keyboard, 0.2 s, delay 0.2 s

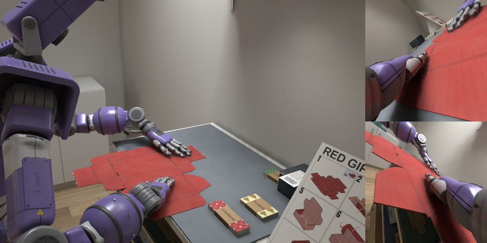R -67 631 841, 8 94 34, 20 -35 91, 29, tips 55 104 74, 27 143 98, 3 153 102, -17 144 99. L -47 631 1142, 28 94 -18, -79 34 51, 30, tips 55 -104 74, 27 -143 98, 3 -154 102, -17 -145 97. Base. Camera 1411, 1 37 93, 100 -2 0

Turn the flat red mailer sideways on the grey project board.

R> a5 r18 w5 x6 index 1 4 -4 L> a21 r18 w2 x2 index -1 -1 -2
